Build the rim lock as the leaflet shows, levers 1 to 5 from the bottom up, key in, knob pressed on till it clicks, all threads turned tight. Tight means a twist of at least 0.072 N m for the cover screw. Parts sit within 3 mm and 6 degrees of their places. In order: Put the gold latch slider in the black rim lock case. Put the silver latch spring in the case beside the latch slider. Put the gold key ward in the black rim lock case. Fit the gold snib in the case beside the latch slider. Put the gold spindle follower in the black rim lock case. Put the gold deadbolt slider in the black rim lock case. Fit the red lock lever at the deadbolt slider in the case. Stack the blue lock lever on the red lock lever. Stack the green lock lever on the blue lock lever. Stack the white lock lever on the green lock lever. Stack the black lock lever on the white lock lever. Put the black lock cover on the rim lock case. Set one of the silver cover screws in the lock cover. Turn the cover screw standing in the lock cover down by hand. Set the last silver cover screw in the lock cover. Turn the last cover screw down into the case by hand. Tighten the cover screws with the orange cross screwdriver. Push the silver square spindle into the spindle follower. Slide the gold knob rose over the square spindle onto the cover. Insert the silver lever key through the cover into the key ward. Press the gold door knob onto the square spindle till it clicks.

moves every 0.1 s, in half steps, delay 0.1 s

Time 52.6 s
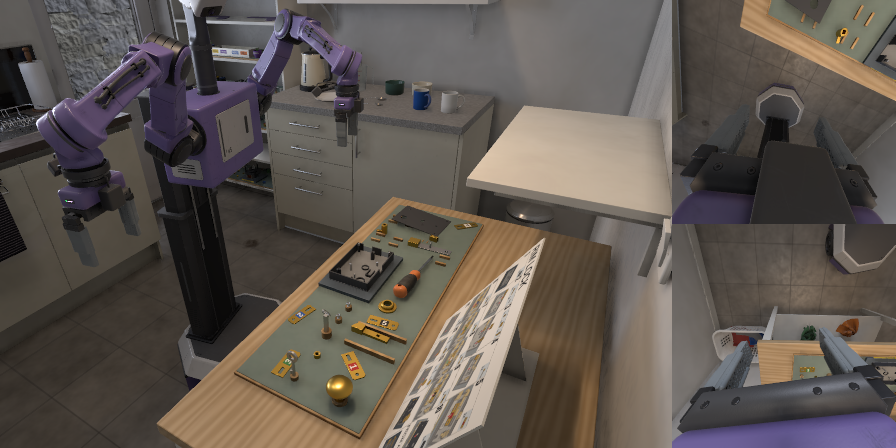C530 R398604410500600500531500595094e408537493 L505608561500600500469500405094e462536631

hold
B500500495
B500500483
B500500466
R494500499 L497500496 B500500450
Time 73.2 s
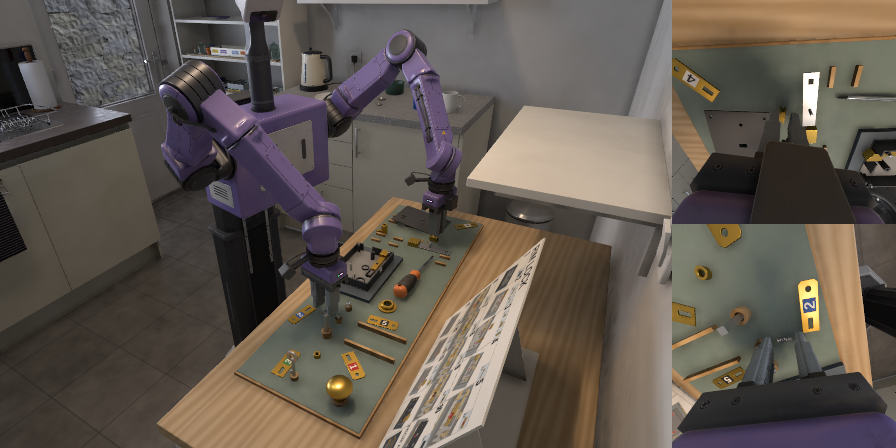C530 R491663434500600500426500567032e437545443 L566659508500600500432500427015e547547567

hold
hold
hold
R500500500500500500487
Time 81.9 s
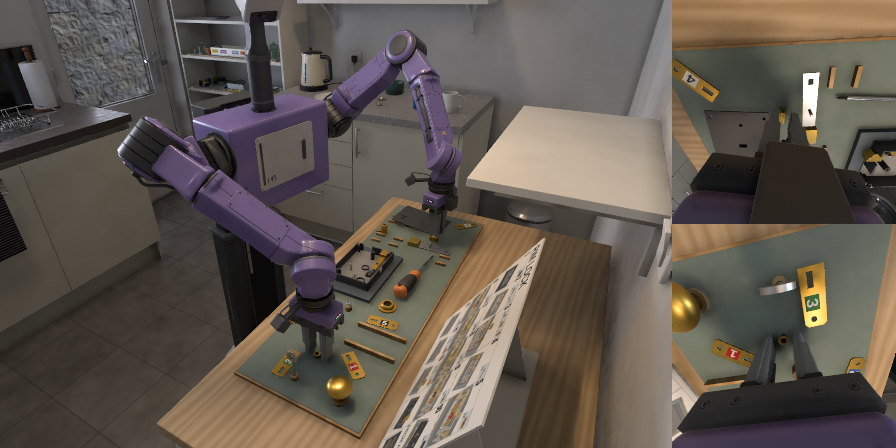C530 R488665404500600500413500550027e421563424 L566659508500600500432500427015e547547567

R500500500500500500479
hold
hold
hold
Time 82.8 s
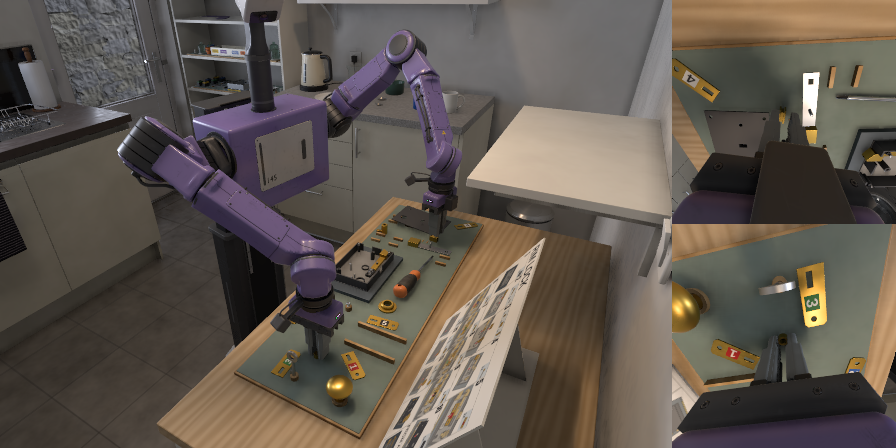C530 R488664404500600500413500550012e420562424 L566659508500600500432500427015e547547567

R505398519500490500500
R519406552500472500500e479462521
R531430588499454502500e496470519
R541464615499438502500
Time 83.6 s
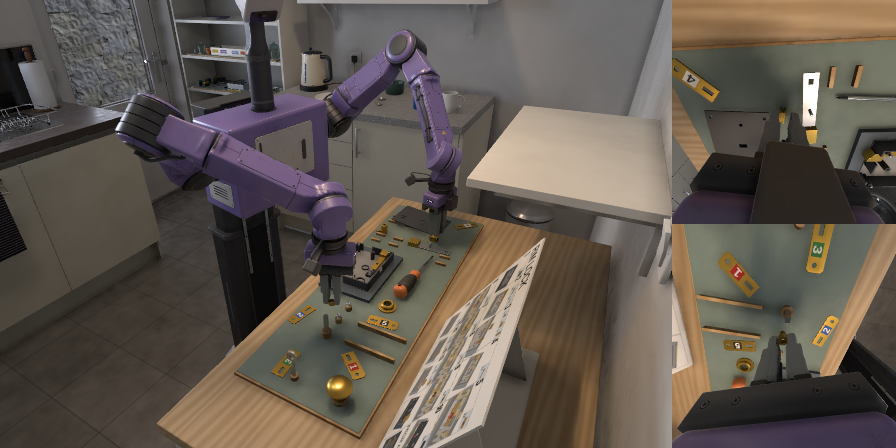C530 R497647429500600500400500507012e424553430 L566659508500600500432500427015e547547567

R551508638501426498500e565504516
R551510638501426498500e571508517
R551510638501426498500e575512521
R548512635503428499500
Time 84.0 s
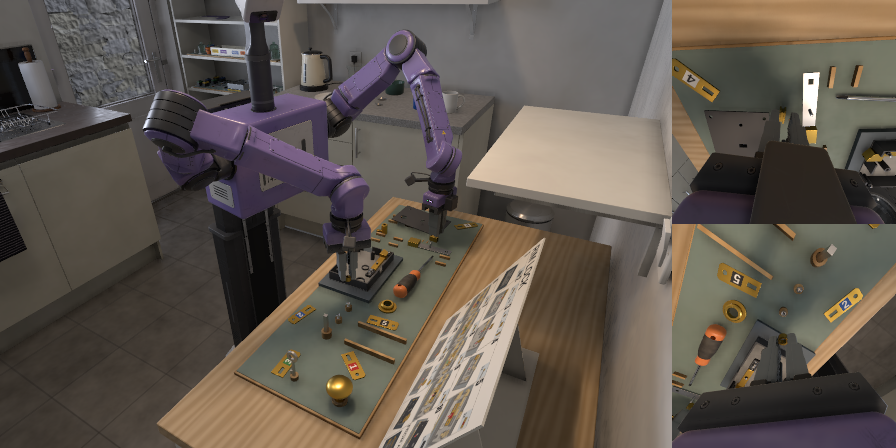C530 R505648450500600499406499467012e435554433 L566659508500600500432500427015e547547567

R545514628503432499500
R538524608503444499500
R529534583501456498500
R520538550
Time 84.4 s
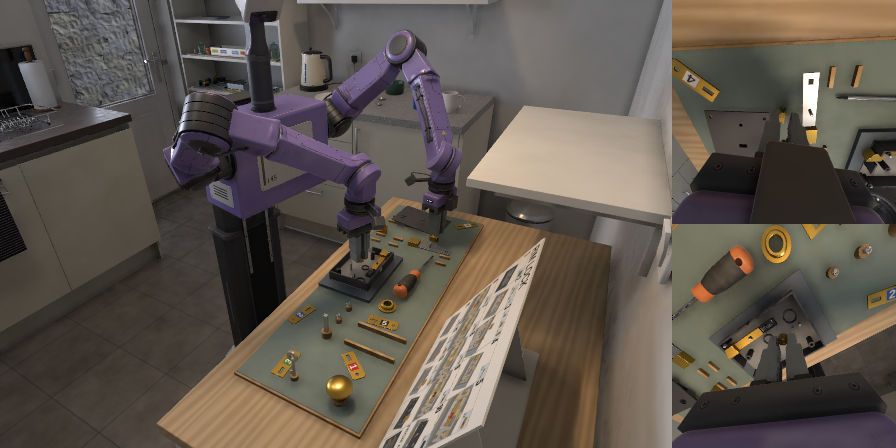C530 R512651469499600500423499436012e447556438 L566659508500600500432500427015e547547567

R510536524501486498500
R504524509
hold
hold
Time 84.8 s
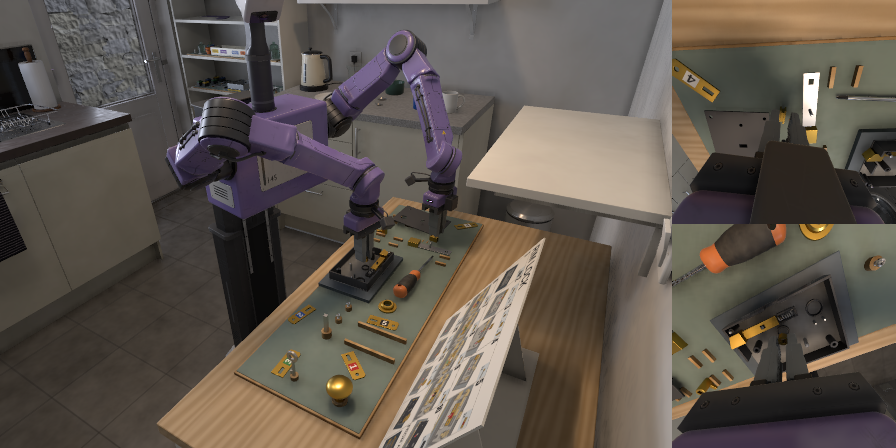C530 R514656474500600500429500429012e450559439 L566659508500600500432500427015e547547567

hold
hold
R498502499
R498506499
R498514499
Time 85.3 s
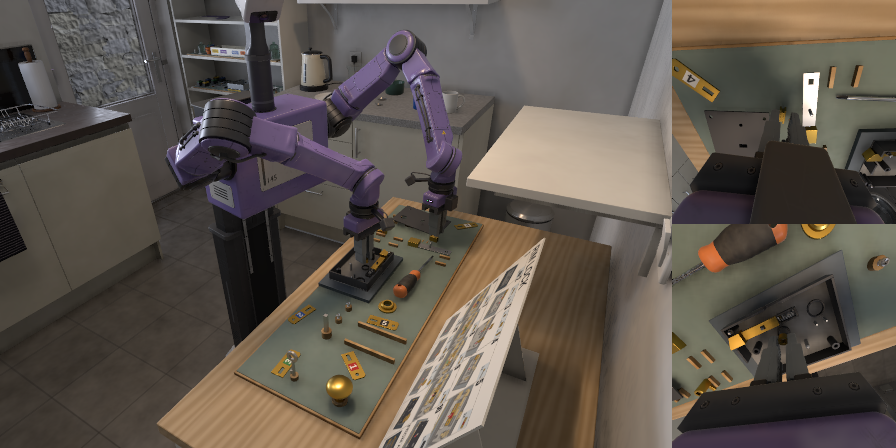C530 R514657474500600500429500429012e450559438 L566659508500600500432500427015e547547567

R498522499
R500524500
R500522500
R500516500
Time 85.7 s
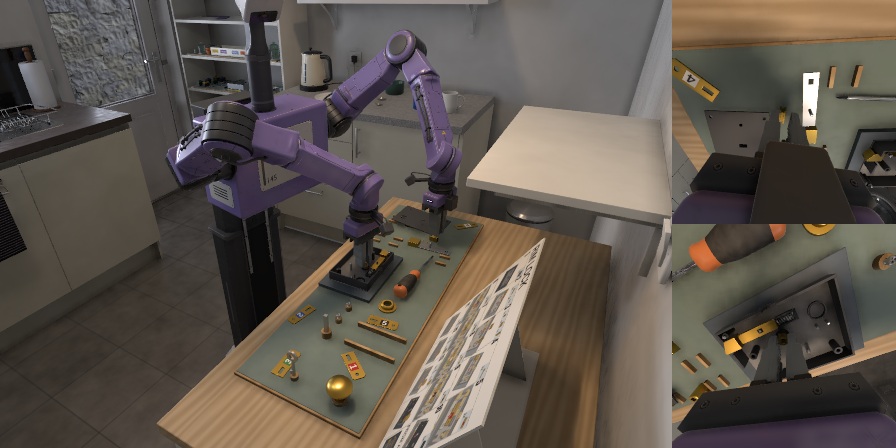C530 R514660474500600500429500429012e452560438 L566659508500600500432500427015e547547567

R500508500
hold
hold
L502514501500498500500
L503528502500496500500
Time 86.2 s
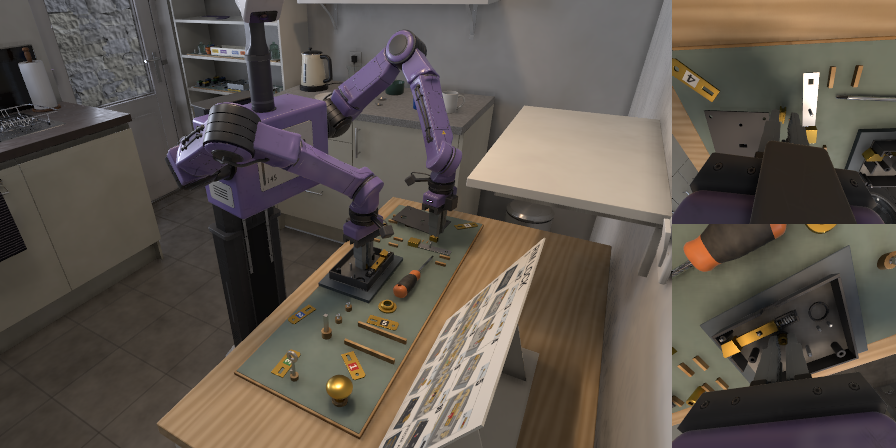C530 R514661474500600500429500429012e452561438 L566659508500600500432500427015e547548567

L503536502
L502534501500496500500
L502522501
L500512500
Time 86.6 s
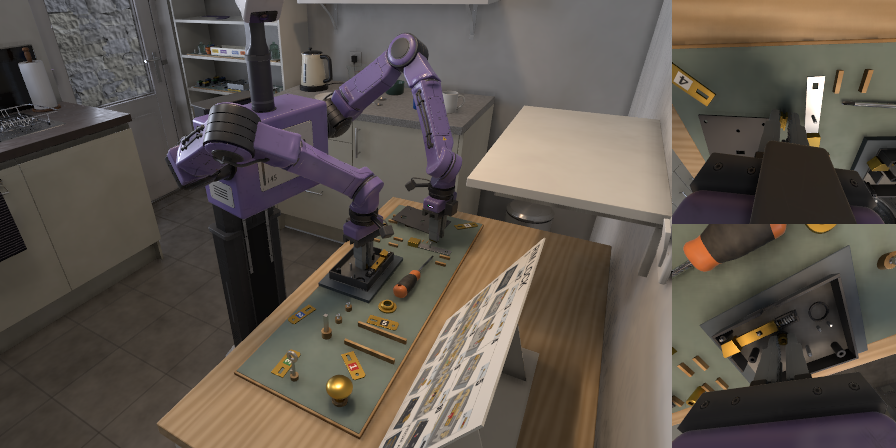C530 R514661474500600500429500429012e452561438 L566664508500600500433500426015e548550565

hold
hold
hold
L500500500500500500485
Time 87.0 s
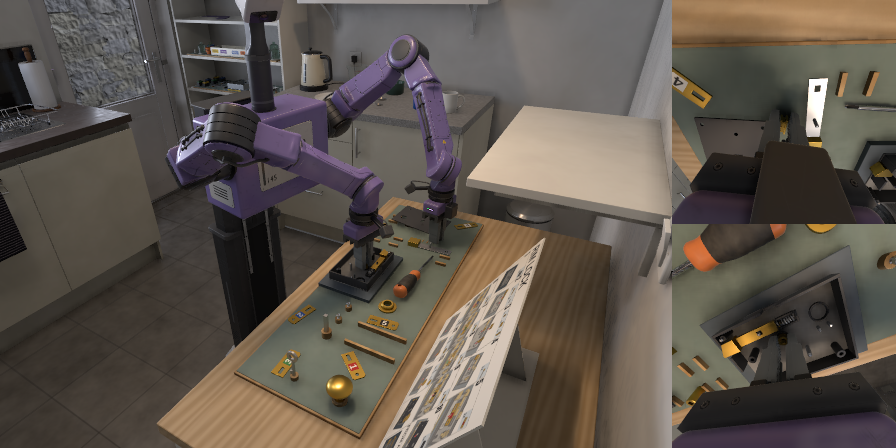C530 R514661474500600500429500429012e452561438 L566665509500600500434500425015e548550564

hold
hold
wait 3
R500500500500500500510
R500500500500500500505
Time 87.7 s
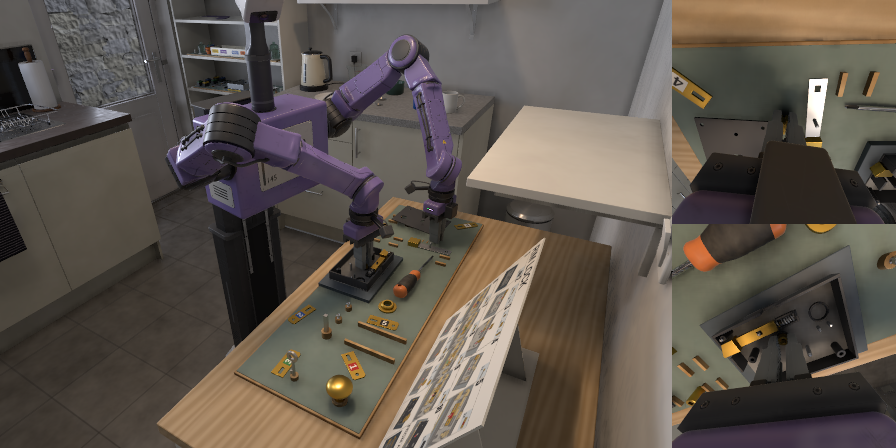C530 R514661474500600500429500429015e452561438 L567665509500600500434500425009e548550564

hold
hold
R500490500
R500470500
R498454483500502500522e474486490 L498488499
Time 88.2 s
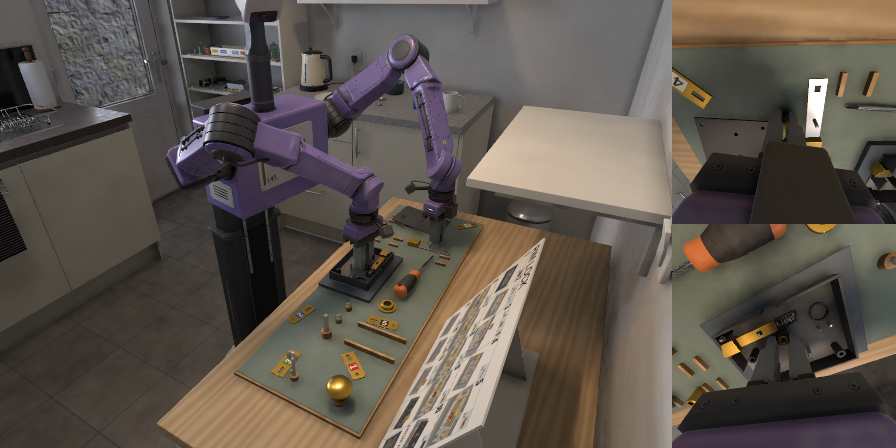C530 R514660474500600500429500429017e452560439 L567665508500600500434500425009e548550564

R496444450500508500500 L498468499500502500500
R492454413500514500500 L482452483500516500500e492484518
R490472382500518500500 L455446454500540500500e491486504
R487492367500520500500 L428450428500564500500e490494481
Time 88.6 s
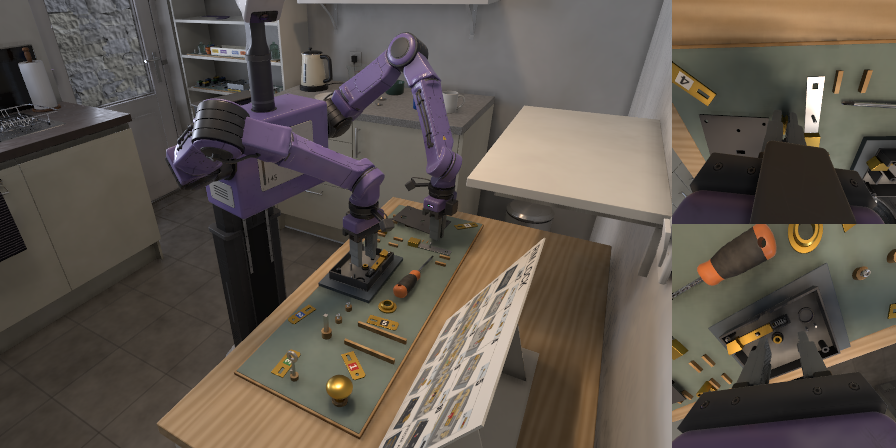C530 R513653466500600500426501433039e444558434 L565660507500600500430500428009e547548566

R488504358499522502500 L411462409500580500500e490502460
R487510355499522502500 L402470401500588500500e493512448
R487510355499522502500 L397476397500592500500e493518439
R486510357500522500500 L395478398500592500500
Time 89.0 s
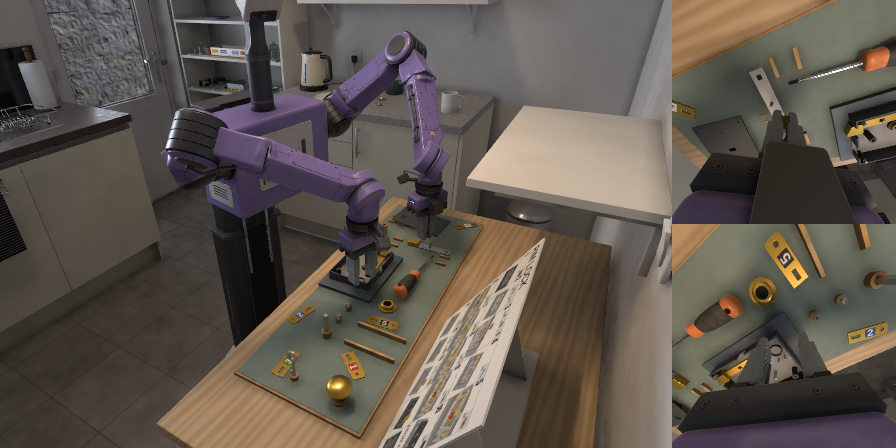C530 R511653444500600500419500442039e436562428 L552654493500600500407501463009e545549559

R486510357500522500500 L395478398499594502500
R487510355500522500500 L396478399499592502500
R487510355498522499500 L398480399499590502500
R488512358498522499500e490538481 L408490410499580502500e483538428
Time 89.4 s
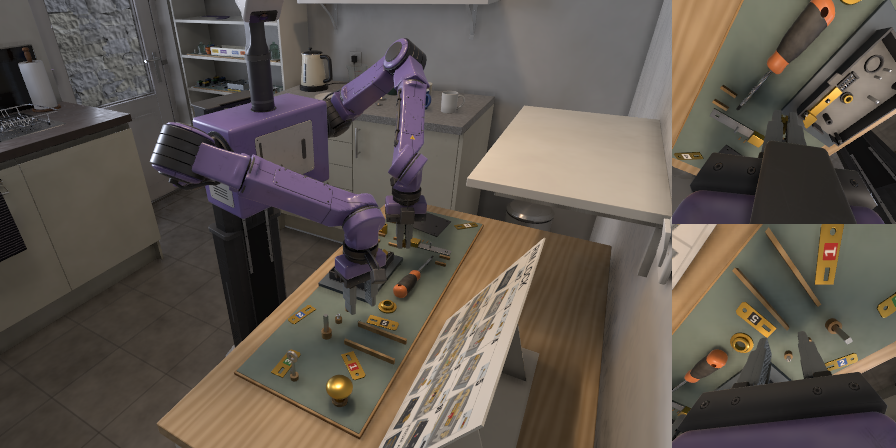C530 R509654421500600501412500452039e432567424 L535651477500600501401500514009e543553547

R490510362498520499500e498540483 L425508426499566502500e485542437
R490514375497518501500e505540487 L446522449497546501500e491538451
R492518395497516501500 L470530472498526499500e495528468
R495524424497512501500 L486526488498512499500
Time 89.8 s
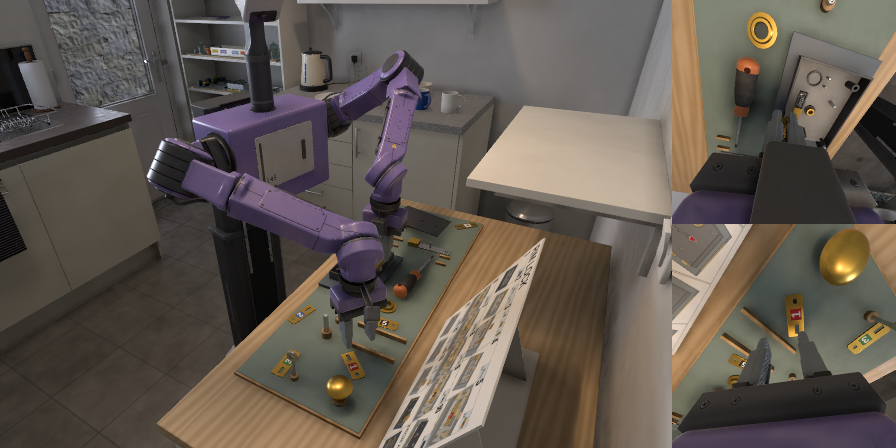C530 R508656399500600501408500462039e432573422 L524652466500600500412500547009e541559538

R497526457
R499524481
L502502501
hold
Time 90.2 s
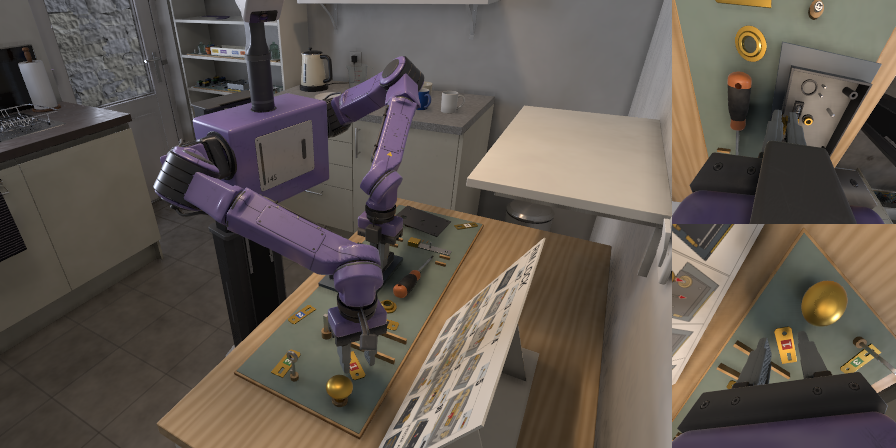C530 R507661392500600500406500466039e434577421 L523654465500600500413500550009e541560537

hold
hold
L500502500
L501504498500502500500
L501508498
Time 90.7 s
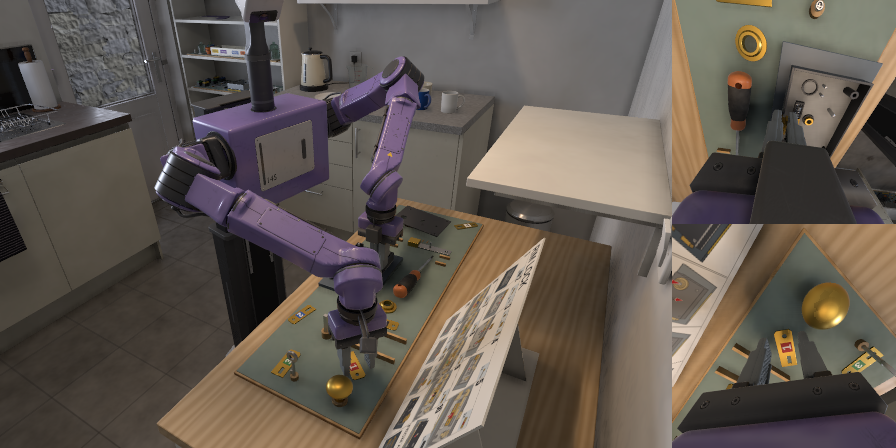C530 R507661392500600500406500466039e434577421 L523655465500600500413500550009e541560537

L500512500
L500510500
hold
L500502500
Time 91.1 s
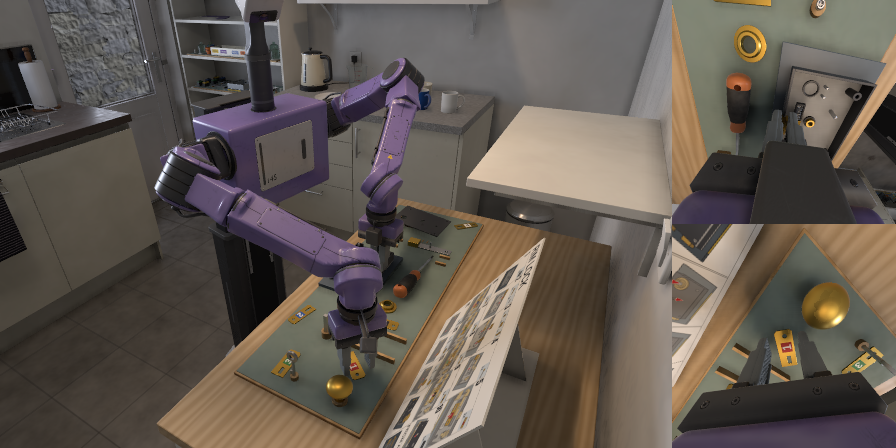C530 R507661392500600500406500466039e434577421 L523656465500600500414500551009e541561536

hold
hold
L500508500
L500514500
L500518500
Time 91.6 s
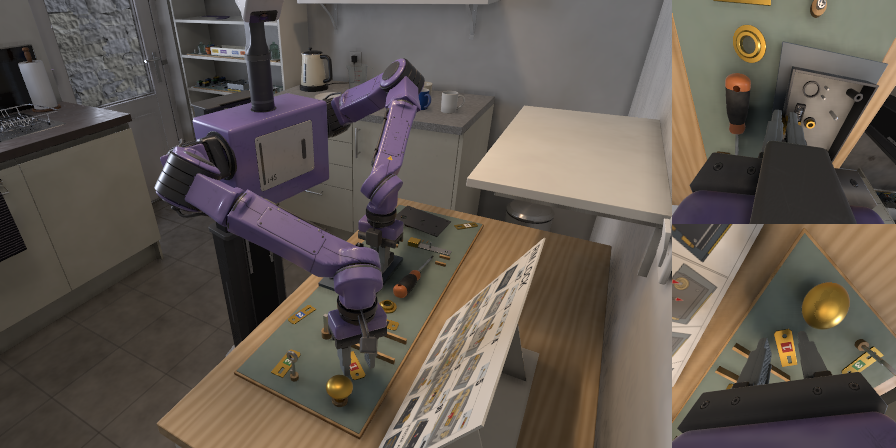C530 R507661392500600500406500466039e434577421 L523657465500600500414500551009e541561536

L500516500
hold
L499506502
hold
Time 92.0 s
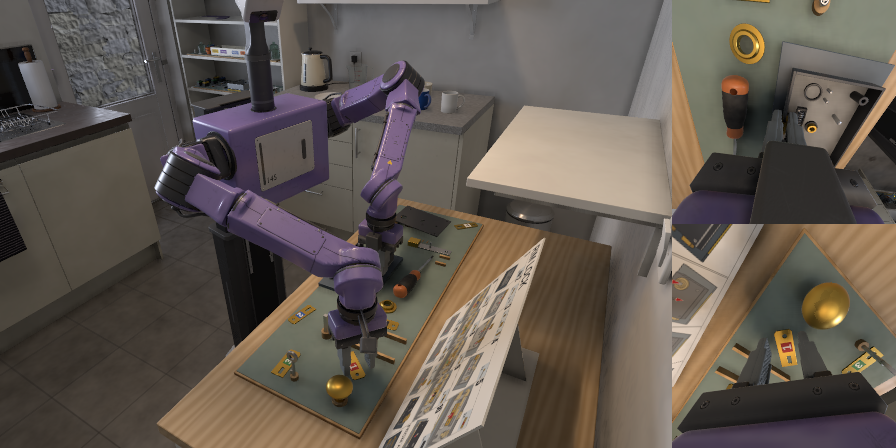C530 R507661392500600500406500466039e434577421 L523659464500600500414500551009e541562535

hold
hold
L500500500500500500510
L500500500500500500504
hold
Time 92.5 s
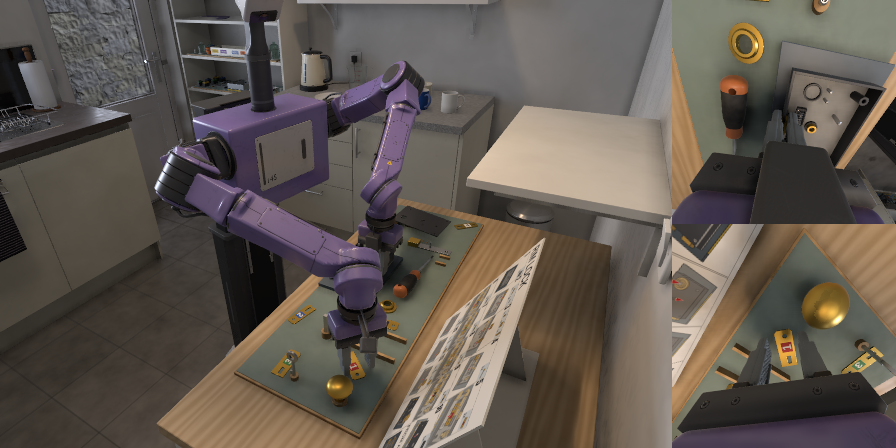C530 R507661392500600500406500466039e434577421 L523660465500600500414500551019e541562535

hold
L500496500
L500482500
L501466507500500500517
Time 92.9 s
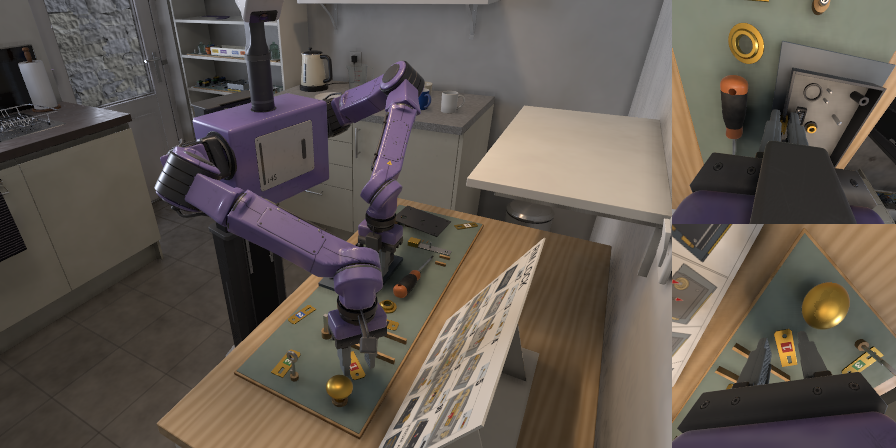C530 R507661392500600500406500466039e434577421 L523659464500600500414500551013e541562535

L505456537
L511458570500502500500
L513470604500504500500e531458588
L517484622
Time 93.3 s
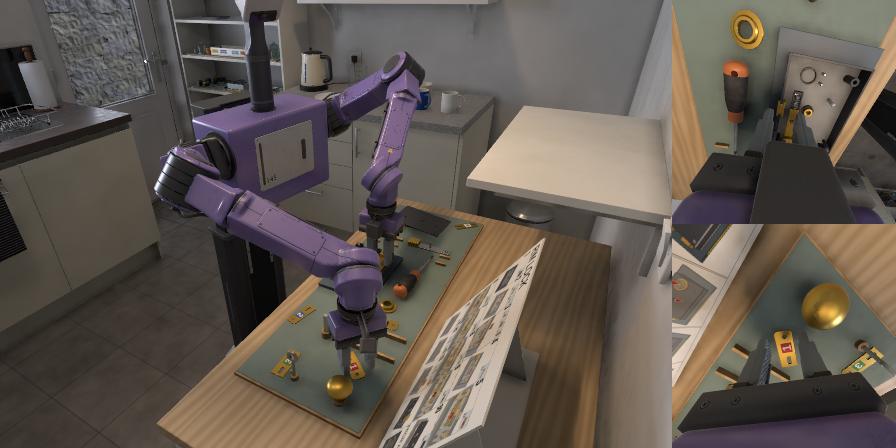C530 R507661392500600500406500466039e434577421 L524653473501600500414501551030e543556544

L518494632502506501500
L517498633502506501500
L516500635502506501500
L516502635502506501500e525486619
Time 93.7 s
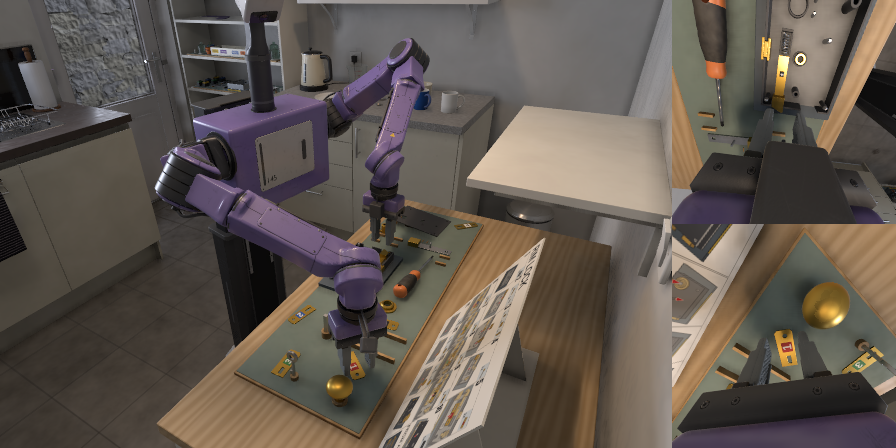C530 R507661392500600500406500466039e434577421 L527652493500600499416501554030e548551561

L516502631e522496620
L514504622502504501500
L511506607502504501500
L508510587
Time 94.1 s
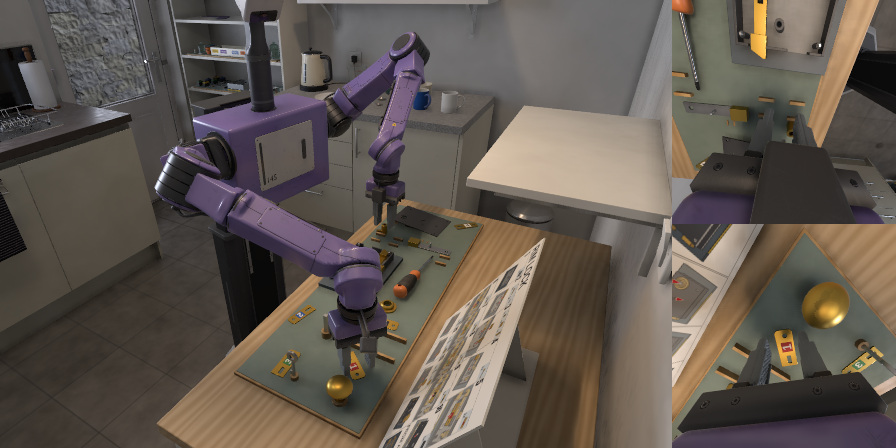C530 R507661392500600500406500466039e434577421 L530652513500600499417500555030e551550580

L504514559503504499500
L502518533
L501516514
hold
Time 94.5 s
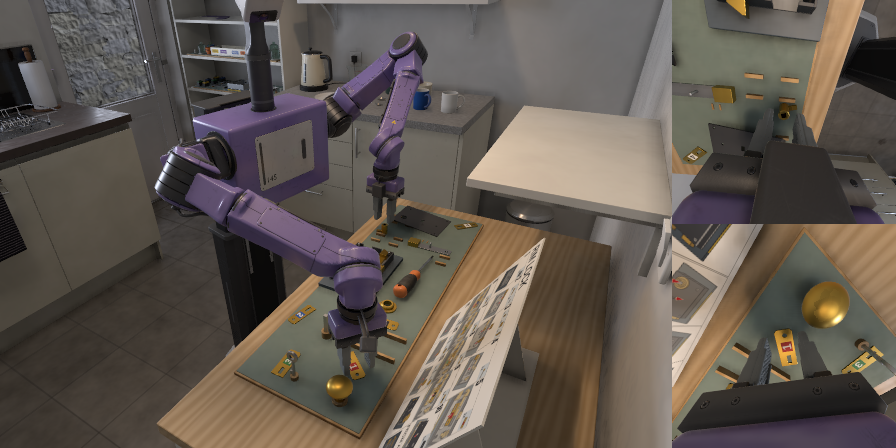C530 R507661392500600500406500466039e434577421 L531655520500600500418500557030e551551586

hold
hold
hold
L501510503500486500500
L503520504500476500500e502502492
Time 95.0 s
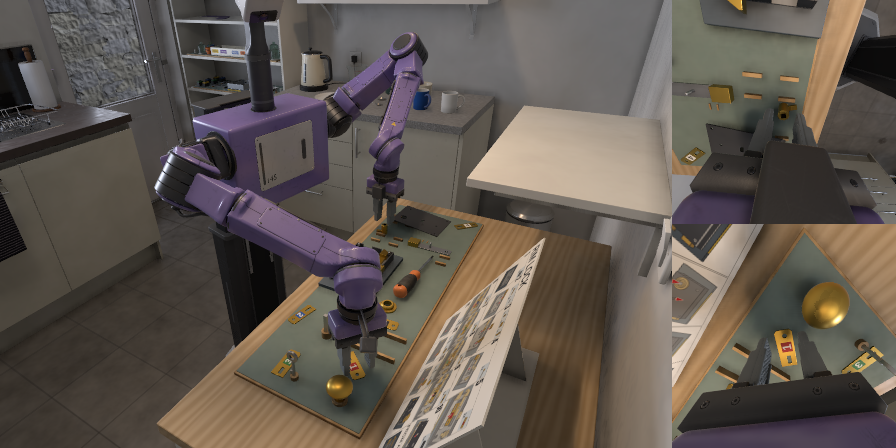C530 R507661392500600500406500466039e434577421 L531655521500600500417500556030e551551585

L502532505500476500500
L503538504
L501534503
L500526500
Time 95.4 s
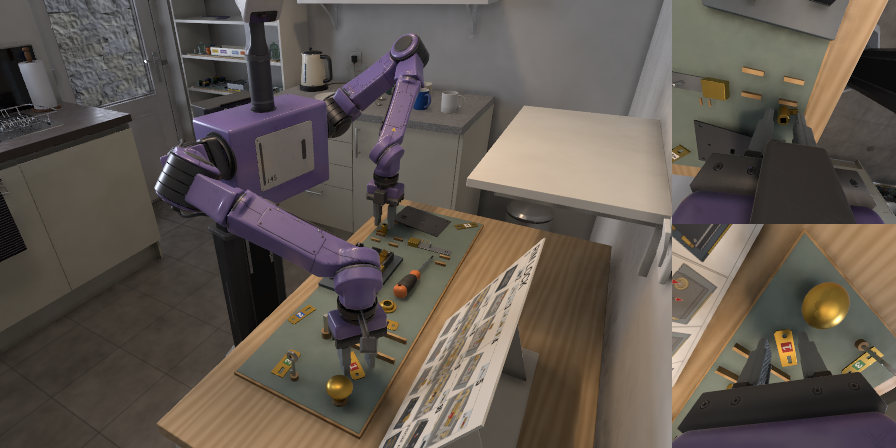C530 R507661392500600500406500466039e434577421 L531661521500600500412500547030e552552582

L500516500
hold
hold
hold
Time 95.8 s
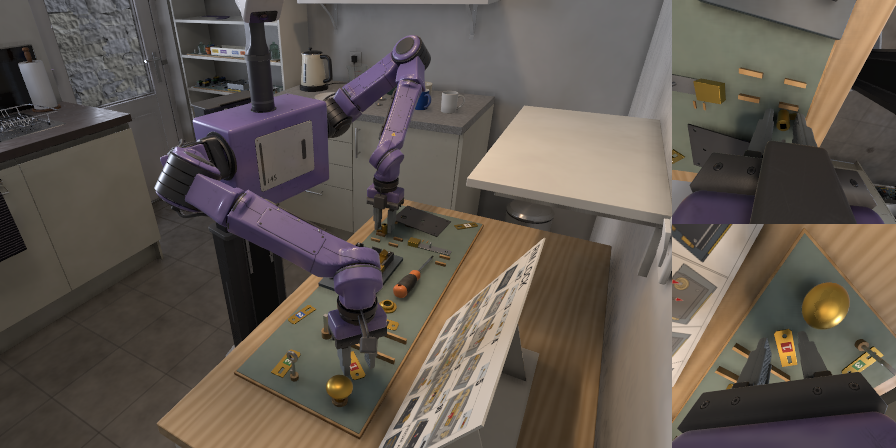C530 R507661392500600500406500466039e434577421 L531663521500600500412500547030e553553581

hold
L500500500500500500478
hold
hold
hold
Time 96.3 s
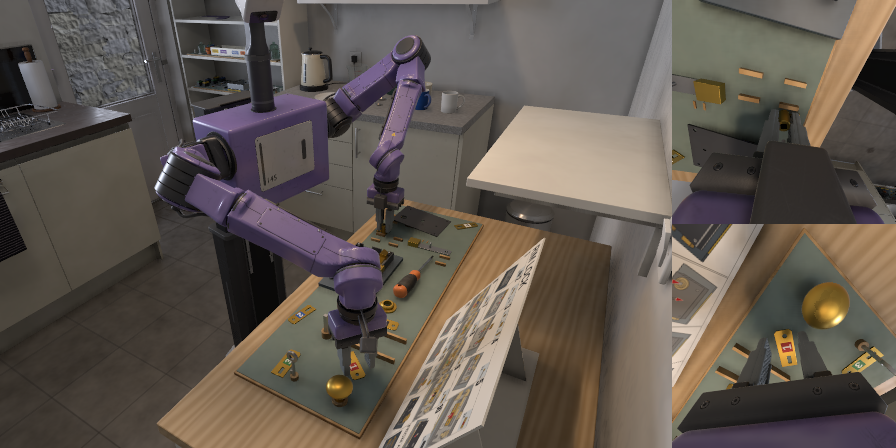C530 R507661392500600500406500466039e434577421 L531663521500600500412500547016e553553581

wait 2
L500482500
L497464494
L488448468500504500500
L478444437500508500500e487482465
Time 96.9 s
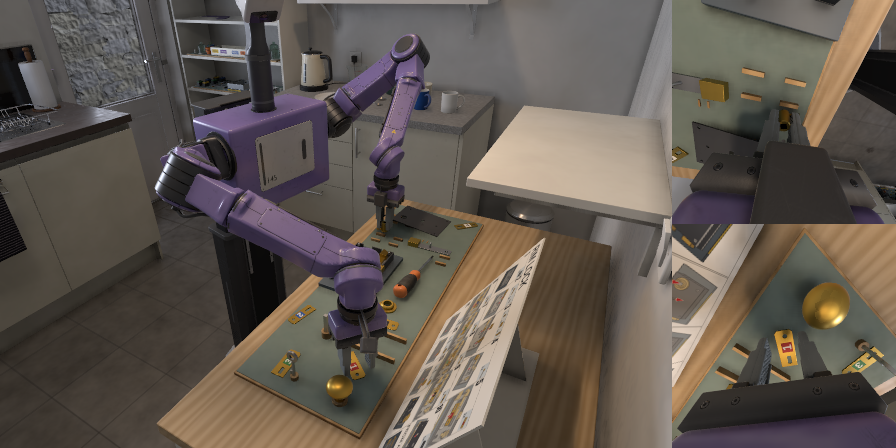C530 R507661392500600500406500466039e434577421 L531659520500600500412500547016e551551582

L469452405500514500500e488488427
L462466383500516500500e488496402
L458478374499518502500
L456484370499518502500
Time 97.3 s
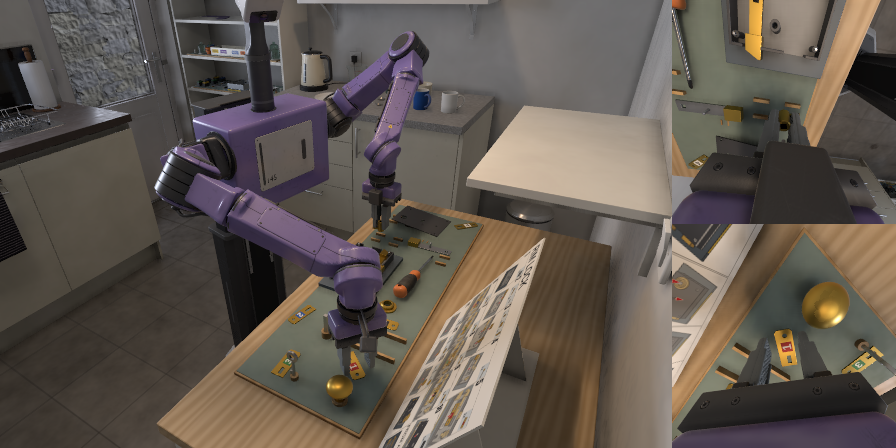C530 R507661392500600500406500466039e434577421 L526652504501600501416500554016e549550568

L454484369497520501500
L452486368497520501500
L453486366497520501500e470530394
L455486367499518502500e468538397
